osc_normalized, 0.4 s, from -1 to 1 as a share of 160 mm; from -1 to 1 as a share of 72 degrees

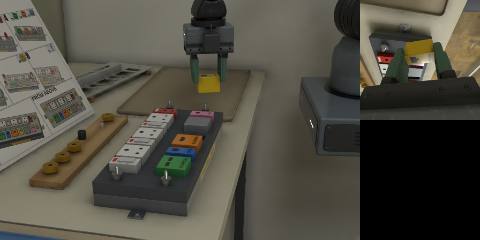R 398 119 115, -1 0 -100, -98 -21 1, 44. Base. Camera 345 1098 381, 11 -93 -35, -99 -11 -1

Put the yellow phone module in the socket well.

[0.065, 0.569, 0.003, -0.001, 0.002, -0.192, 0.28, 0.000, 0.000, 0.000]
